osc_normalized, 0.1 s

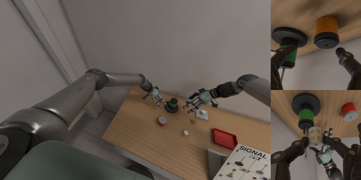R 654 -204 200, 11 56 -82, -98 19 0, 21, tips 0 -20 144, 23 82 144, 0 18 146, -23 79 145. L 717 10 88, 35 -46 -82, 80 60 1, 77, tips 0 48 145, 23 -103 129, 0 -46 147, -23 -102 129. Base. Camera 132 23 777, 64 21 -74, 31 -95 0

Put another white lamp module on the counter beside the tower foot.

[-0.013, -0.019, -0.161, 0.004, -0.004, 0.043, 0.90, 0.000, 0.000, 0.000, 0.000, 0.000, 0.000, 0.000, 0.000, 0.000, 0.000, 0.000, 0.000, -0.034, -0.097, 0.023, 0.001, 0.001, -0.121, -0.24, 0.000, 0.000, 0.000, 0.000, 0.000, 0.000, 0.000, 0.000, 0.000, 0.000, 0.000, 0.000, 0.000, 0.000, 0.000]
